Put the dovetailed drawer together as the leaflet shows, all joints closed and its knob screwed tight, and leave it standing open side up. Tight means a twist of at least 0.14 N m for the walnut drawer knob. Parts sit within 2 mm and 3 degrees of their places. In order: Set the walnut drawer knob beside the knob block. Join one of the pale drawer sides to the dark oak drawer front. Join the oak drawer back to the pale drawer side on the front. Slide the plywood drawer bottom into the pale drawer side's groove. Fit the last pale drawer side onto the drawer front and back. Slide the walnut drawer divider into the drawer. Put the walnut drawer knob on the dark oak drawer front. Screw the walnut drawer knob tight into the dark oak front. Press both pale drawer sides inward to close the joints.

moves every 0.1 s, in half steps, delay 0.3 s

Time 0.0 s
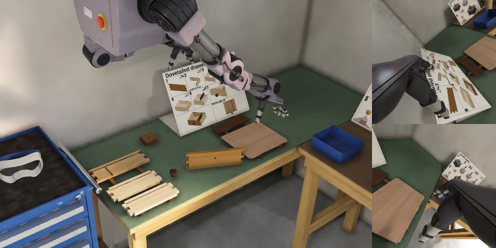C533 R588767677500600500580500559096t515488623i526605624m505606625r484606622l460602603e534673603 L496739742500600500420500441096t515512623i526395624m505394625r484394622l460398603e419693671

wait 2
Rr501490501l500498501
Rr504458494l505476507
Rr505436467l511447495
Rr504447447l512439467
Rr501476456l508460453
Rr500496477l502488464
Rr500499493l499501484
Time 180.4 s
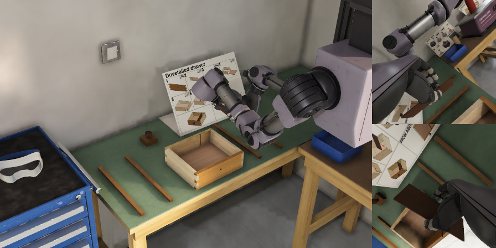C533 R552776694422540452526591534054t515513624i524582625m505583625r486583622l465580609e628726638 L555763674525595519414531459028t515475624i522432625m505432625r487431621l467431610e566731593

hold
hold
hold
hold
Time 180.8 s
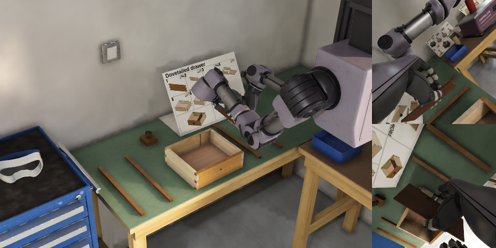C533 R550775692419537454530593522054t515513624i524582625m505583625r486582622l465580609e626725639 L555763674525595519414531459028t515475624i522432625m505432625r487431621l467431610e566731593

L498500499
R499500502
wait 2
Rt500510499l500499500
hold
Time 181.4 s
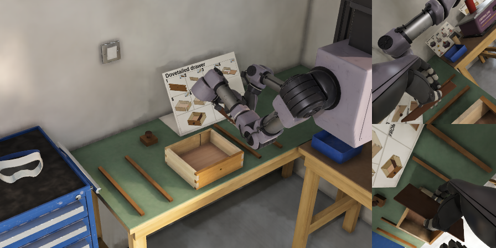C533 R550775692419537454530593523054t515513624i524582625m505583625r486582622l465580609e626725639 L555763674525595519414531459028t515475624i522432625m505432625r487431621l467431610e566731593

L499508502501500498500
L501520506502502497500
L504534508503504495500
L509546508
L510546510502502497500t500497500i500502500m500503500r500503500l501504500
L509534508t500495500i500504500m500504500r500505500l501505500
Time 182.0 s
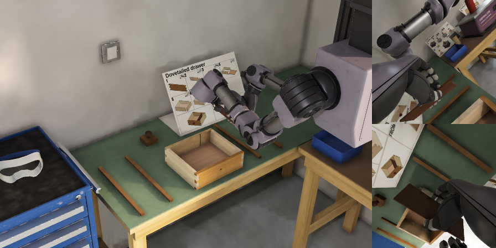C533 R550775692419537454530593523054t515514624i524582625m505583625r486583622l465580609e626725639 L555764674527594520415532459028t515475624i522432625m505432625r487431621l467431610e566730593

L504518505m500504500l501505500
L502508501t500496500i500504500m500504500r500505500l501506500
Lt500497500i500504500m500504500r500505500l501506500
Lt500497500i500504500m500504500r500505500l501506500
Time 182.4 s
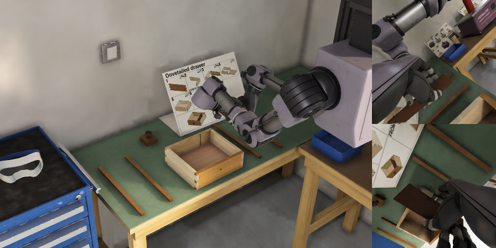C533 R550775693419537454530593523054t515514624i524582625m505583625r486583622l465580609e626725639 L557773676529593521415535462022t515472624i522434625m505435625r488435622l468435610e564729594

Lt500496500i500504500m500504500r500505500l501506500
Lt500496500i500504500m500504500r500505500l501506500
Lt500496500i500504500m500505500r500505500l501505500
Lt500496500i500504500m500505500r500505500
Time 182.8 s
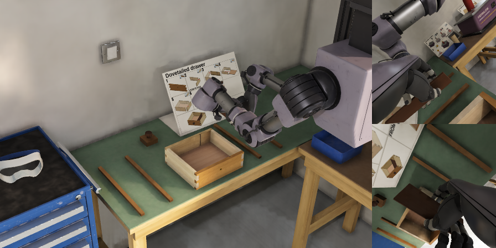C533 R550775692419537454530593523054t515514624i524582625m505583625r486583622l465580609e626725639 L557774676529593521415535462015t515468624i522438625m505439625r488440622l469441610e565729594

Lt500496500i500504500m500505500r500505500
Lt500496500i500505500m500505500
Lt501493498i500504499m500501499l500501500
Lt503477490i499511495m500505497r500503499
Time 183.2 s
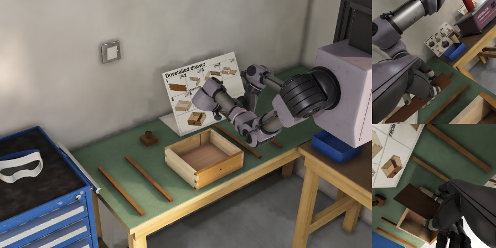C533 R550775692419537454530593523054t515514624i524582625m505583625r486583622l465580609e626725639 L557774676529593521415535462005t515464624i521443625m505444625r489446622l471447610e565729594

Lt505463479i499518490m500508494r500505498
Lt506461477i498521489m500511494r501506497
Li498522489m500512494r501507497l500501500
R500500500 Li498523489
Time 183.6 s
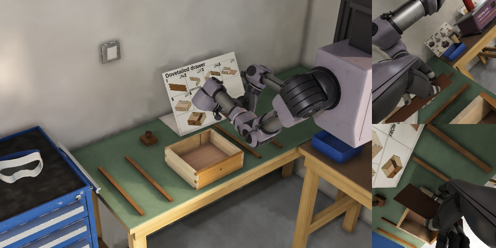C533 R550775692419537454530593523054t515514624i524582625m505583625r486583622l465580609e626725639 L557774676529593521415535462002t515462624i521445625m505446625r489448622l471448610e565729594

hold
Rt500505500i500497500m500498500r500499500
Rt501500500i500499500m500499500r500499500
R502500501t500499500i500501500m500501500r500501500l500501500
hold
Rt500499500i500501500m500502500r500502500l500502500
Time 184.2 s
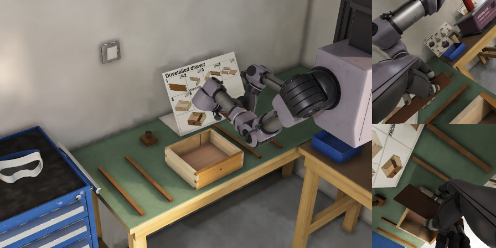C533 R550775692419537454530593522054t515513624i524582625m505583625r486583622l465580609e626725639 L557774676529593521415535462000t515460623i521444625m505446625r489448622l471449610e565729594

Ri500502500m500502500r500502500l500502500
Rt500495500i500505500m500505500r500505500l499505500
Rt500491500i501508500m500508500r499508500l499507500
Rm500506500l499506500
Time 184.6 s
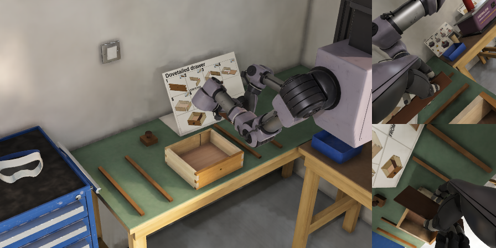C533 R550775693419537454530593523057t515512624i524583625m505584626r486583622l465580609e626725639 L557774676529593521415535462000t515460623i521444625m505446625r489449622l471449610e565729594

Ri500503500r500503500 Lt505464479i498524488
Rl499503499
hold
hold
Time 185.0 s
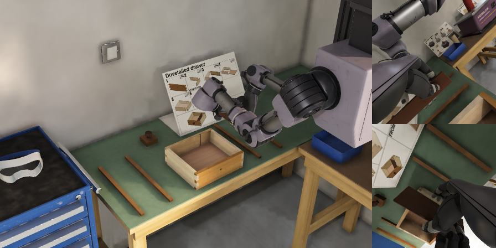C533 R550775693419537454530593523072t515504624i524591625m505591626r485591622l463588609e626725639 L557774676529593521415535462000t515460623i521444625m505446625r489449622l471449610e565729594

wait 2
R502498501
R505496503
R513494506
R519492511502498501500 L496504495498500503500
R524490514503494502500 L490510486495498507500
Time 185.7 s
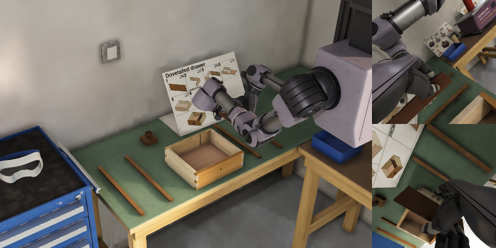C533 R550775693419537454530593523074t515502624i525591625m505592626r485591622l463590609e626725639 L557774676529593521415535462000t515460623i521444625m505446625r489449622l471449610e565729594

R523486516511486505500 L478518468490496515500
R521486512522474510500 L463528448484496523500
R522482510533464513500 L452536433479494527500
R528480512539456514500 L449536426477494530500
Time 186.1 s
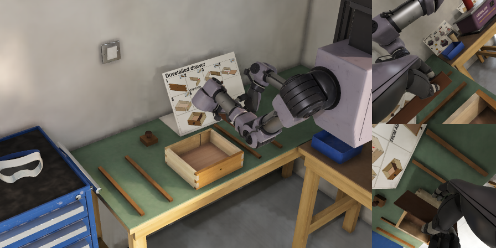C533 R555773695421537452527592527074t515502624i525591625m505592626r485591622l463590609e629726640 L555776673524595518414530459000t515460623i521444625m505446625r489449622l471449610e566731592

R537474516543452515500 L455530435479494527500
R546472517544450513500 L470520455485496519500
R554470517545450512500 L483510476492498512500
R555470516546448510500 L492504490t505465480r501507496
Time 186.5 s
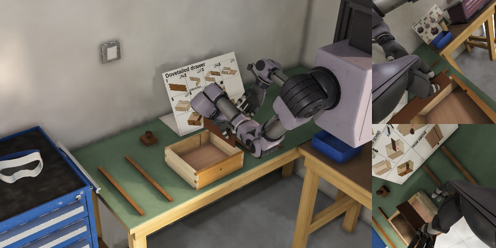C533 R560770697431543442510585552074t515502624i525591625m505592626r485591622l463590609e631728640 L545782660507600506412509454000t515460623i521444625m505446625r489449622l471449610e567735587

R554472513546448507500 L498500499499500502500
R554470510546448507500
R555470509547448506500
R554472506547448503500
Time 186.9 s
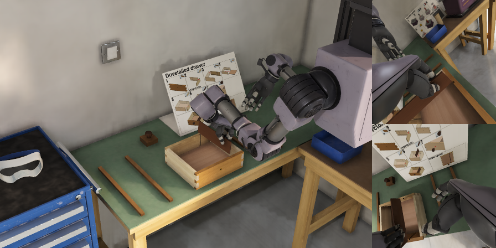C533 R571764700449559437481564575074t515502624i525591625m505592626r485591622l463590609e638732639 L542784655500600501412500452000t515460623i521444625m505446625r489449622l471449610e568737585

R554472503549446500500
R552472502549448500500
R550474501547450498500
R549474500547450496500
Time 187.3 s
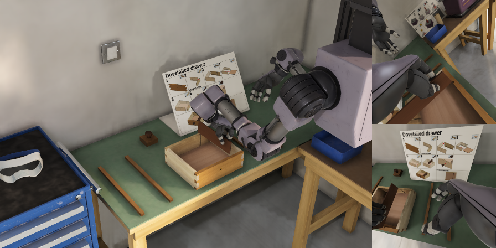C533 R583759702469578445451536579074t515502624i525591625m505592626r485591622l463590609e644736639 L542784655500600500412500452000t515460623i521444625m505446625r489449621l471449610e568737585

R543474498545452495500
R539472496543454493500
R535476495539458493500
R532476495537462492500
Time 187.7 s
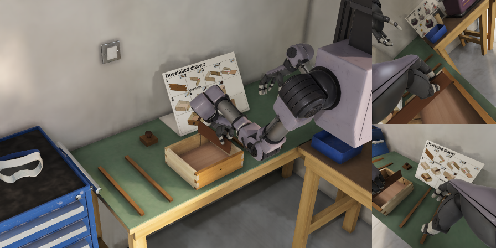C533 R594754702487594468425512565074t515502624i525591625m505592626r485591622l463590609e649739637 L542784655500600500412500452000t515460623i521444625m505446625r489449621l471449610e568737585

R523482494529470493500
R515488496519480496500
R507494497509488497500
hold
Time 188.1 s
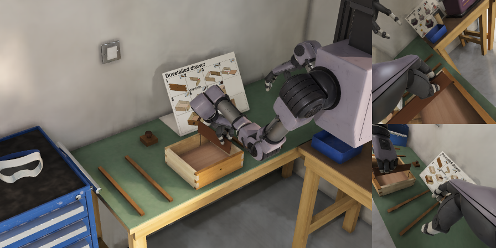C533 R602749702498600494410501543074t515502624i525591625m505592626r485591622l463590609e652741634 L542784655500600500412500452000t515460623i521444625m505446625r489449621l471449610e568737585

hold
R500500500
hold
L500502500
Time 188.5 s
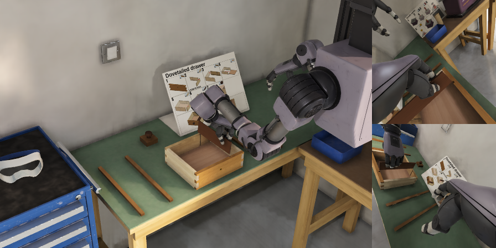C533 R603748702500600500407500536074t515502624i525591625m505592626r485591622l463590609e653741633 L542784655500600500412500452000t515460623i521444625m505446625r489449621l471449610e568737585

L500504500501502498500
L498506499503504495500t504465480m500512493r500506497
L498508499503506492500
L497510498503506492500
L498510499502506494500
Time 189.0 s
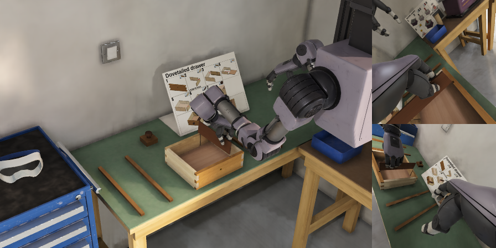C533 R603748702500600500407500536074t515502624i525591625m505592626r485591622l463590609e653741633 L542785655501600501412502453000t515460623i521444625m505446625r489449621l471449610e568736585

hold
hold
L500500500
hold
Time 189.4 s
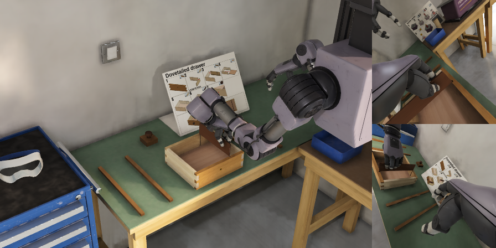C533 R603748702500600500407500536074t515502624i525591625m505592626r485591622l463590609e653741633 L542787655506600502410506457000t515460623i521444625m505447625r489449621l471449610e565736585

hold
L500504500503500499500
L500506500
L500508500
L500508500
L500508500t504466481i498525487
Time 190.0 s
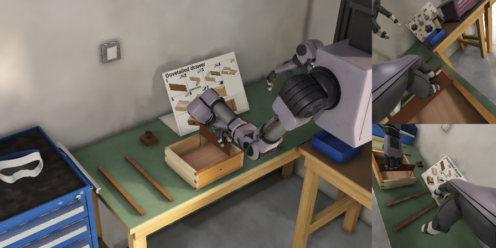C533 R603748702500600500407500536074t515502624i525591625m505592626r485591622l463590609e653741633 L542787655506600503410507457000t515460623i521444625m505447625r489449621l471449610e565736584

hold
L500504500
hold
hold
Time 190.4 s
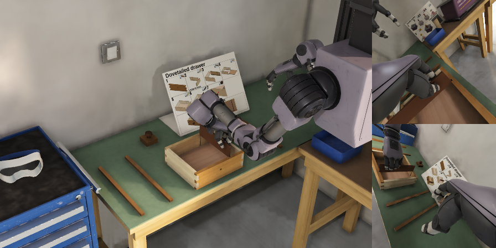C533 R603748702500600500407500536074t515502624i525591625m505592626r485591622l463590609e653741633 L542789655506600503410507457000t515460623i521444625m505447625r489449621l471449610e565736584

hold
L500508500
L500520500
L498534499
L498542499
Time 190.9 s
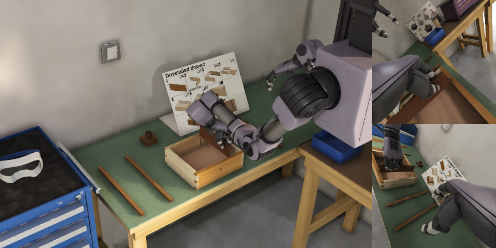C533 R603748702500600500407500536074t515502624i525591625m505592626r485591622l463590609e653741633 L542789655506600503410507457000t515460623i521444625m505447625r489449621l471449610e565736584

L500542500
L500540500
L500532500
L500524500
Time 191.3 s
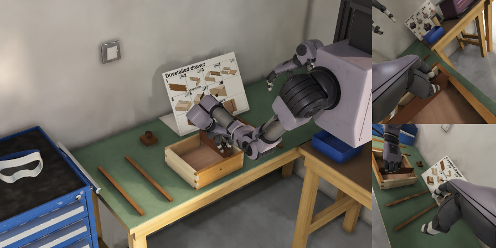C533 R603748702500600500407500536074t515502624i525591625m505592626r485591622l463590609e653741633 L542795655506600503410507457000t515460623i521444625m505447625r489449621l471449610e564736585

L500516500
L500512500
hold
hold
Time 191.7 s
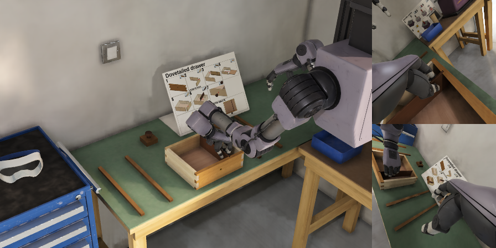C533 R603748702500600500407500536074t515502624i525591625m505592626r485591622l463590609e653741633 L542802655506600503410507457000t515460623i521444625m505447625r489449621l471449610e563735586

hold
Rt500498500i500502500m500501500r500499500
Rt500494500i501507500m500505500r501484497l501493502
Rt500489499i501509500m500510500r503459480l507467498
Rt500488499i501508500m500512500r503452456l510448477
Rt500491499i501508499m500510500r502466452l508457455
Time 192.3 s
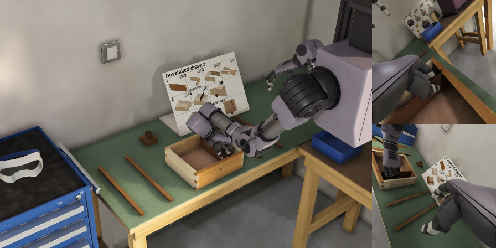C533 R603748702500600500407500536078t515500624i525593625m505593626r486588622l463589609e653741633 L542803655506600504410507457000t515460623i521444625m505447625r489449621l471449610e562734586

Rl503481454
Rl500499472
Rr500500494
Rr500501496l500500497 L500500500t503466482
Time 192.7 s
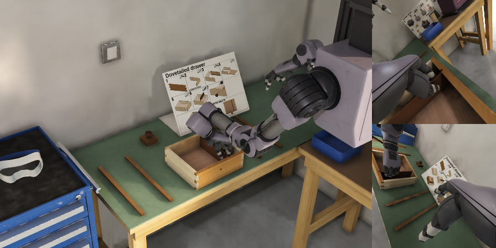C533 R603748702500600500407500536096t515488623i526605625m505606626r489539573l473536570e653741633 L542803655506600504410507457000t515460623i521444625m505447625r489449621l471449610e562734586

Rl500500499
hold
hold
L500500500
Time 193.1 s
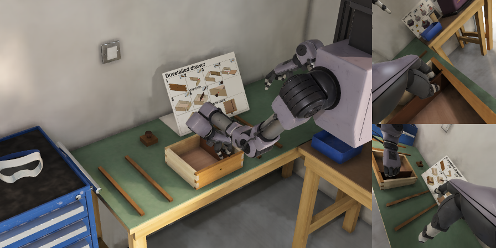C533 R603748702500600500407500536096t515488623i526606624m505606626r489540566l473538560e653741633 L542803655506600503410507457000t515460623i521444625m505447625r489449621l471449610e562734586

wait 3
R499502502t500503501 Lt503467483m500511494
R495510507500504500500t500508501i500497501m500497499 L500502500t501483493i499512495m500506497r500503499
R490522515499510502500t500511501i499493501m500493499 L498504499t501500500i500499500m500501500r500499500
R485544526499518502500t500512501i499490501m500490500 Lt500501500m500499500l500499500
R479564537499524502500t500511500i499489500m500489500 Li500499500r500499500
R477584545497528501500t500511500i499490500m500489501 Lt499500500m500499500r500499500l500498500
R474596548499532502500t500511500i499490500m500489500 L498500499t500501500i500499500m500498500r500498500l499498500
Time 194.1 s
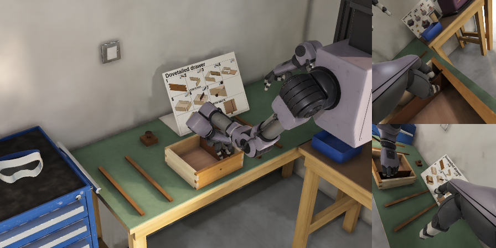C533 R602750704500600499408500539092t515495624i526602625m505603625r489540566l473538560e652741633 L542803655506600504410507457001t515461624i521444625m505446625r489449622l471449610e562734586

R477602545502532501500i499490500m500489500 L500490500t500505500i500495500m500494500r499494500l499495500
R481602535503530499500t500506500i499489500m500489500 L499476497t500510499i501491499m500490499r499488500l498491500
R486594527504524498500i499491500m500495500 L498458499500498500500t500511500i501489499m500490500r499490500l497488500
R488584521506520499500t500503500i500496500m500495500 L494440501499494502500t500501501i500499500m500499501r500496500l499494500
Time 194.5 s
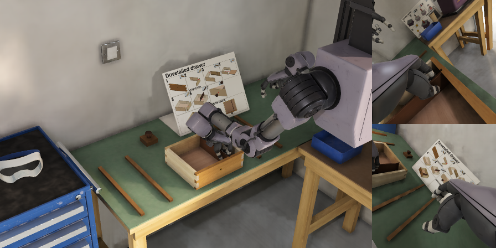C533 R598766712499600497417501556066t515509624i524589626m505589626r489540566l473538560e651741632 L542803655506600504410507457005t515463624i521442626m505444625r489447622l471447610e562734586

R492560512506514499500t500503500i500497500m500496500 L484426499496484502500t500501501i500500501m500499501r500497500l499494500
R495540507t500501500m500498500 L470418494494472505500t500502500i500499500m500497500r500495500l499494500
R498518503503504499500t500505499i500496499m500497499r500500498l500500498 L452418489490456508500t500508500i501493500m500492500r499491500l498492500
Rt500501500i500500499m500499500r500500499l500500499 L443418488489444509500t500511500i501490500m500490500r499489500l498491500
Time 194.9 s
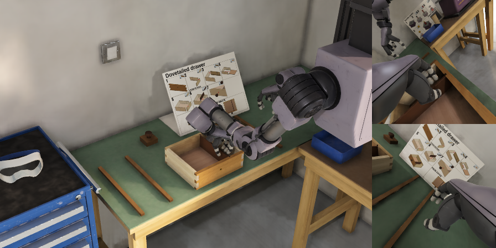C533 R595785719499600498428501570050t515514625i523577626m505580625r489540566l473538560e648740632 L541796655505600504411506455024t515472624i522432625m505435625r488436621l468436610e564736584

Rt500501500i500501500l500500501 L441414484490434508500t500512500i501489500m500489500r499489500l498489500
Rr500500501l500500501 L444410479493430507500t500512500i501489500m500489500r499489500l498489500
R501502498 L451410476498430503500t500512500i501489500m500488500r499489500l498489500
L457412475502432501500t500512500i501489500m500489500r499489500l498492500
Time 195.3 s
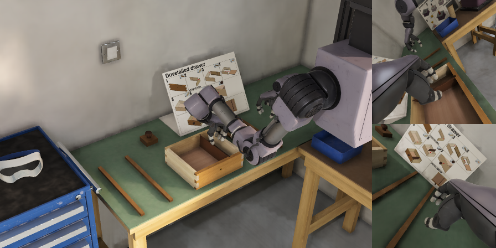C533 R594790720500600500431500572042t515518624i523575625m505576625r489540565l473538558e647740631 L532779653499600499427499432033t515477624i523428625m505429626r487429622l467429610e564738580

L464416475506438499500t500511500i501489500m500489500r499489500l499493499
L473428476506448499500t500511500i501489500m500489500r499489500l498492498
L482448483506462499500t500511500i501489500m500488500r499489500l498491497
L488466489504476498500t500511499m500488499r499489500l498490496
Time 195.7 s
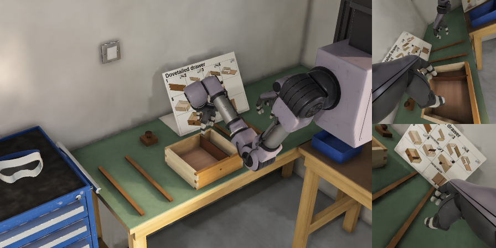C533 R594790719500600500431500572044t515517624i523577626m505576625r489540566l473538560e647740631 L521758648498600496473496404065t515493624i524413626m505413626r486413622l464413610e563741574

L495486494503488499500t500510499i501491499m500489500r499489500l498492497
L498494499m500493500l498493496
hold
hold
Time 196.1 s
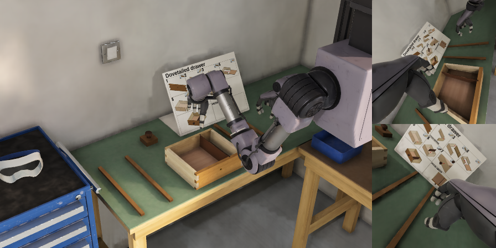C533 R594790720500600500431500572044t515517624i523577626m505576625r489540566l473538560e647740631 L518748645500600500497500400092t515507624i525400626m505399625r484399622l462404606e562741572

hold
hold
B501502500
B504507500
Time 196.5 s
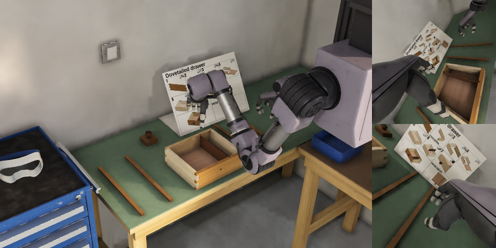C533 R594790720500600500431500572044t515517624i523577626m505576625r489540566l473538560e647740631 L518748645500600500498500400096t515512623i526394624m505394626r484393622l461401605e563741572

L498500499 B508515501
B512524501
B516531502
B520537502
B524544503
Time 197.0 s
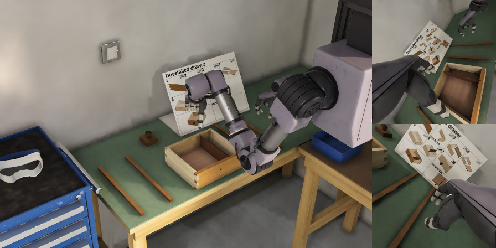C533 R590790719500600500431500572044t515517624i523577626m505576625r489540566l473538560e641740630 L513748644500600500498500400096t515512623i526394624m505394626r484393622l461401605e557742572

B527550503
B529555503
B531559503
B533562503
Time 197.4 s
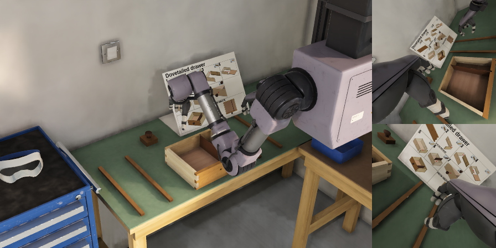C533 R574790717500600500431500572044t515517624i523577626m505576625r489540566l473538560e628740629 L498748642500600500499500400096t515512623i526394624m505394626r484393622l461401605e543742570

B534564503
B535566503
B535567504
B535566504
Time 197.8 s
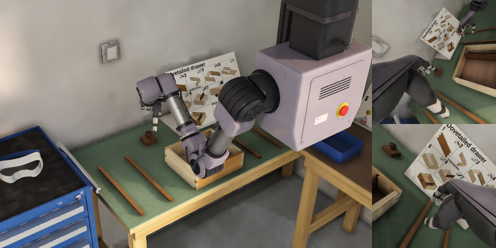C533 R545790714500600500430500571044t515517624i523577626m505576625r489540566l473538560e600740626 L470748638500600500500500400096t515512623i526394624m505394626r484393622l461401605e516742566

B534564504
B533561503
B531558503
R504500501 B529556503
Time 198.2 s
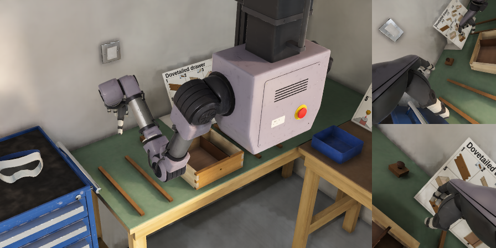C533 R509790709500600500429500570044t515517624i523577626m505576625r489540566l473538560e561740622 L435748632500600500501500400096t515512623i526394624m505394626r484393622l461401605e478742561

B526550503
B523544502
B520538502
B516530502
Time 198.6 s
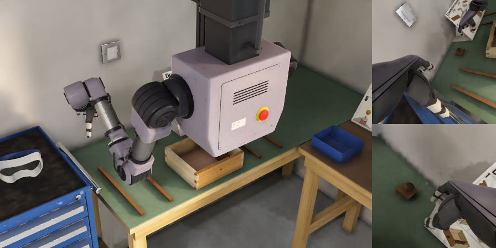C533 R484790706500600500429500570044t515517624i523577626m505576625r489540566l473538560e541740619 L410748629500600500501500400096t515512623i526394624m505394626r484393622l461401605e458742557

B513524502
B509516501
B504508500
hold
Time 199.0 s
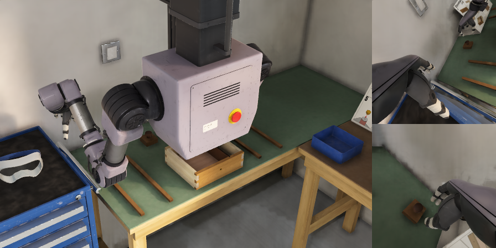C533 R465790703500600500428500569044t515517624i523577626m505576625r489540566l473538560e522740617 L392748625500600500502500400096t515512623i526394624m505394626r484393622l461401605e440742554

hold
hold
hold
hold
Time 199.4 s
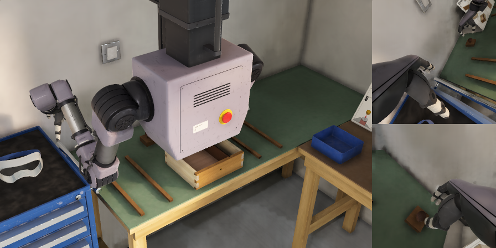C533 R460790702500600500428500569044t515517624i523577626m505576625r489540566l473538560e517740616 L387748624500600500502500400096t515512623i526394624m505394626r484393622l461401605e435742554

hold
hold
hold
hold
hold
